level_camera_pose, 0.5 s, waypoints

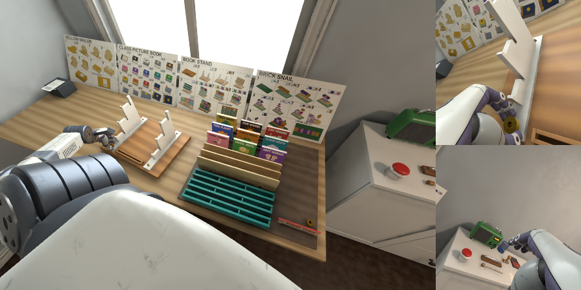R 594 373 47, 32 85 42, 50 -53 68, 96, tips 15 -12 123, 21 106 124, 4 106 125, -13 107 122, -28 104 102. L -534 699 539, 0 100 -1, 24 -1 -97, 22, tips 18 -27 124, 24 -64 125, 7 -65 124, -10 -41 57, -22 -41 52. Base. Head 37 52. Camera 750, 0 79 61, 100 0 0
R649593262532585542550447568096t500500500i500500500m500500500r500500500l500500500 L366675385500600499524499403022t500500500i500500500m500500500r500500500l500500500 B500500500 E500500

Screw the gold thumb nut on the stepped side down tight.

R648593262532585542550447568096 L366675385500600499581500441025t499501500i500498500m500498500l500500501
